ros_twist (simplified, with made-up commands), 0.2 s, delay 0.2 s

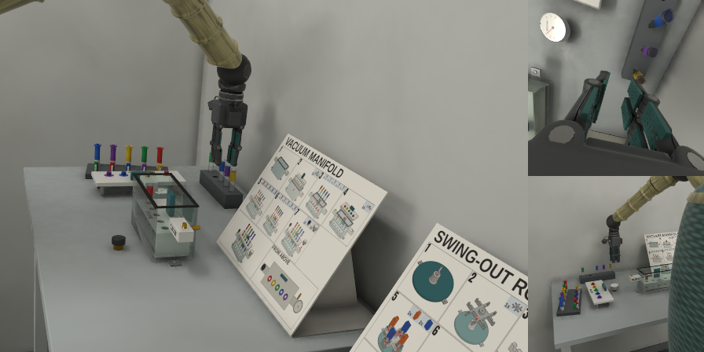R 889 -85 144, -2 0 -100, 99 -14 -2, 30. Camera 124 -1521 576, 51 82 -28, 86 -50 10

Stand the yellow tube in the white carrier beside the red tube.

twist: {linear: {x: 0.028, y: 0.010, z: -0.009}, angular: {x: 0.00, y: 0.00, z: 0.00}}
gripper: {position: 0.030}
